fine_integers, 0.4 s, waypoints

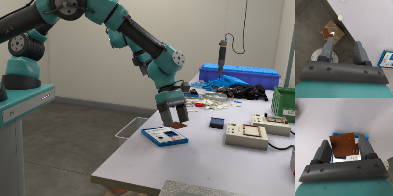R 785 -211 80, 34 -30 -89, -66 -75 0, 67. L 639 166 183, 36 24 -90, 55 -83 0, 48. Camera 787 -1187 384, -11 97 -23, 99 12 6
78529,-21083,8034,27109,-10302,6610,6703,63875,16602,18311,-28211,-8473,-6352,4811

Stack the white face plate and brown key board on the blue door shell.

75745,-18398,7233,25341,-13187,6125,6128,63872,16606,18313,-28214,-8471,-6355,4811
